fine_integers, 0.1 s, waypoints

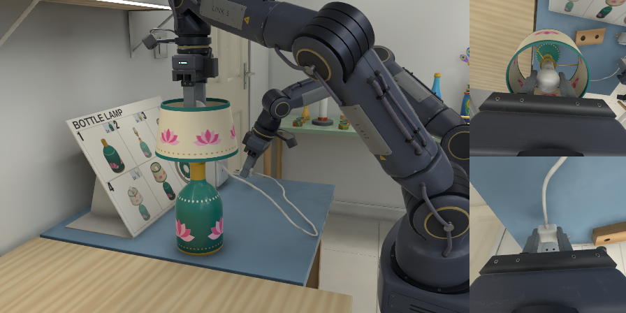R 611 -39 56, 38 10 -92, -26 97 0, 35. L 505 316 289, 0 0 -100, 33 -94 0, 43. Camera -24 948 440, 54 -79 -28, -83 -56 -1
61138,-3873,5622,-3551,27179,696,3484,50472,31640,28914,-30937,-5267,45,4301

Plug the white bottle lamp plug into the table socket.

61068,-3904,5691,-3554,27175,699,0,50460,31519,28904,-30995,-5279,16,6601
